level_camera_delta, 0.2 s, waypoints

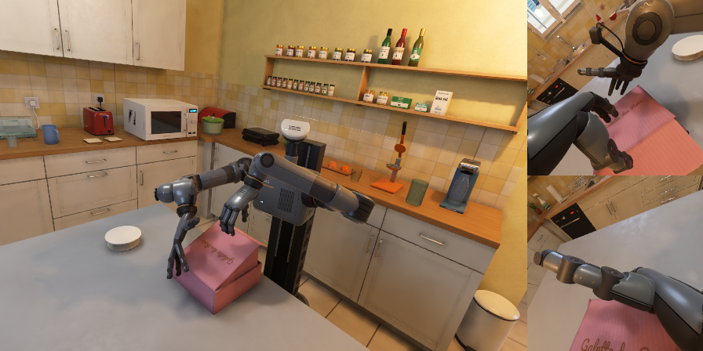R -124 537 713, 78 50 -36, -61 50 -61, 96, tips 122 6 51, 29 108 123, 6 153 101, -20 130 111. L -33 476 813, 7 100 6, 64 -9 76, 69, tips 17 -4 124, 27 -89 125, 6 -90 125, -16 -90 121. Base. Camera 677, 4 34 94, 99 -13 0

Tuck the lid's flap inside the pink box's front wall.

R502502504500500500500t500500500i500500500m500500500r500500500 L505516507488500511499t500500500i501500500m500500500r500500500 B500500500
